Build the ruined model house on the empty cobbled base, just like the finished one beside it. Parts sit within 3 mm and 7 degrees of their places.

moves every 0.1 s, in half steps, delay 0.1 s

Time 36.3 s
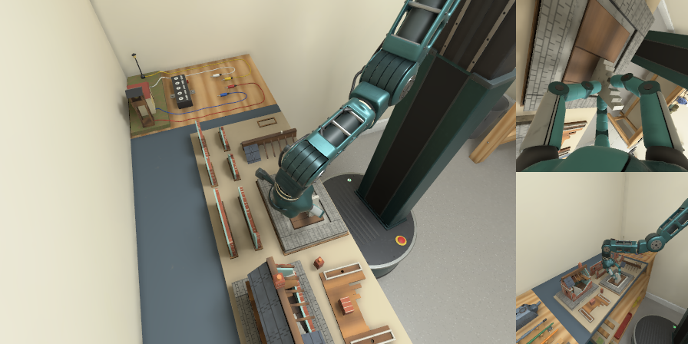C553 R523655340540586531586453521022t500490646i521512652m480511652e561587372

R501506496509500502500
hold
hold
R500502500
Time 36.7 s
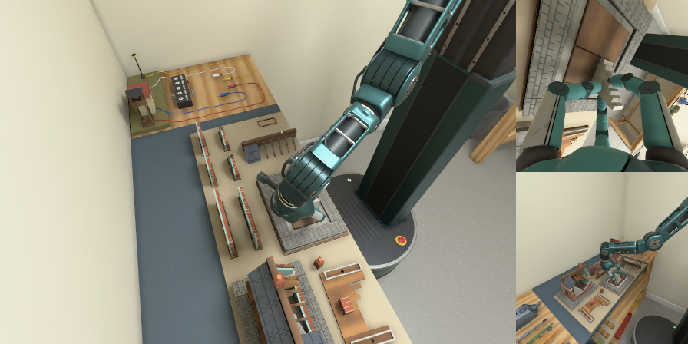C553 R523656339539585537586453518022t500490646i521512652m480511652e560585369

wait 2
Rm518490491
Rt500494502i488493494m511494494
Rt500482505i501501499m498501499
Rt500475506i510506501m489506501
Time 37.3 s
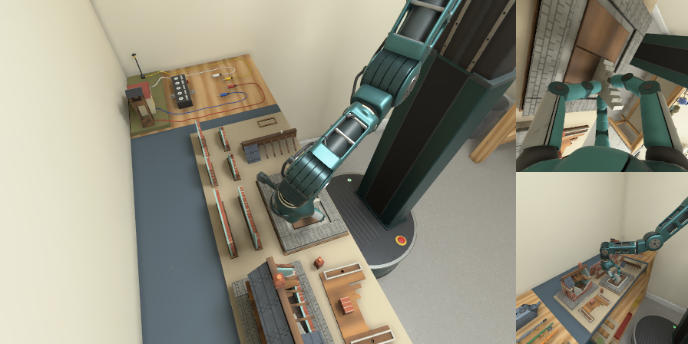C553 R523656339539585536586453518022t500489647i521512652m480511652e560585369

Rt500480504i512507501m487507501
Ri511506500m488507501
Rt500496500i505503500m495503500
Ri501501500
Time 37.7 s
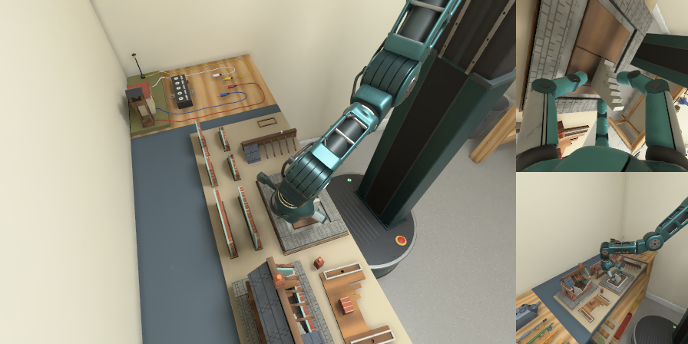C553 R523657339539585536586453518055t500465652i531518653m469518652e560585369

hold
hold
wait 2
R500490500
R500480500
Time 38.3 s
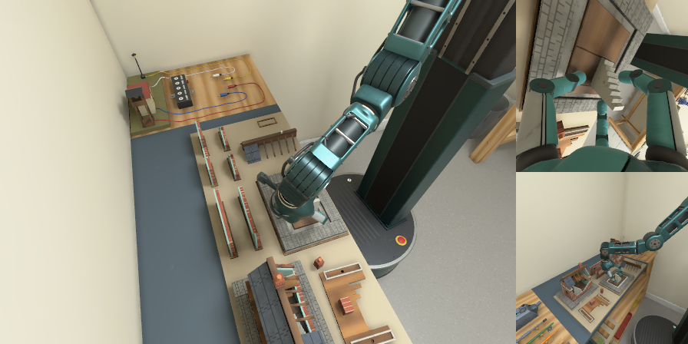C553 R523657339539585536586453518058t500463652i532519653m468519652e560585369

R500462500
R500448500500502502500t500502500i497499500m502499500
R498450498497504507500t500504500i496497500m504498500
R493462497493508514500t500504500
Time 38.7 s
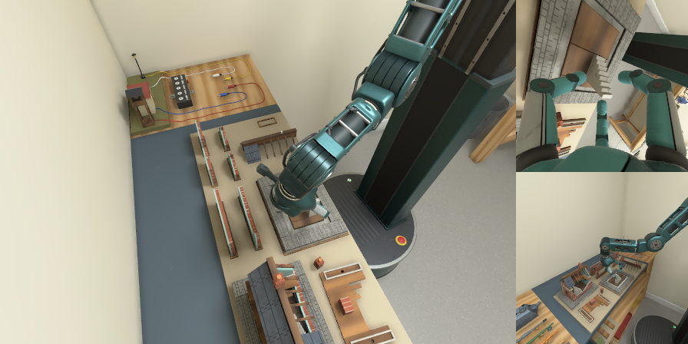C553 R523648339538586535587454517056t500464652i531518653m468518652e561586370

R487474497488514523500t500504500i496497500m504498500
R481482496484518530500t500504500i496497500m504498500
R479490496478522533500t500504500
R477496497477524536500t500501500i499499500m501500500
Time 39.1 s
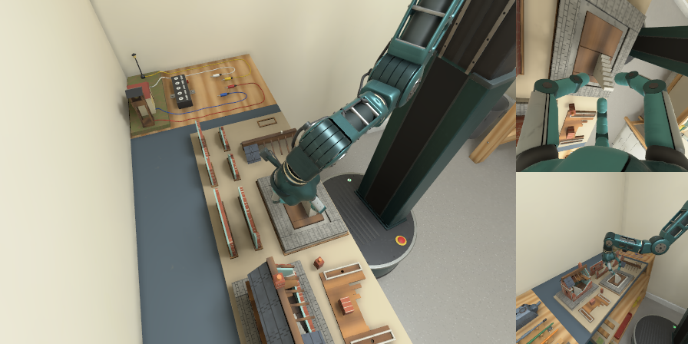C553 R520643338525594523595472511045t500469652i526515653m473516652e566590375

R473500498477526536500t500504499i494496498m506497499
R471502498476526534500t500501500i499500500m501499500
R469504500474528530500t500504499i495497498m505497499
R466506505473530528500t500499501i502501501m499500501
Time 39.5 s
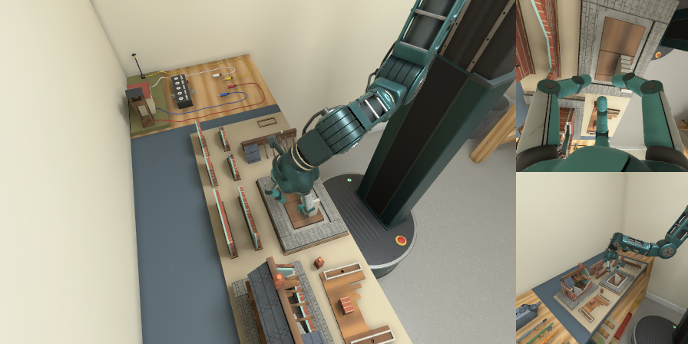C553 R513643337502600503600498495038t500472652i523513652m476514652e572595382

R457510511475534526500
R448512515476536521500
R432514527482540512500
R418516536488544501500
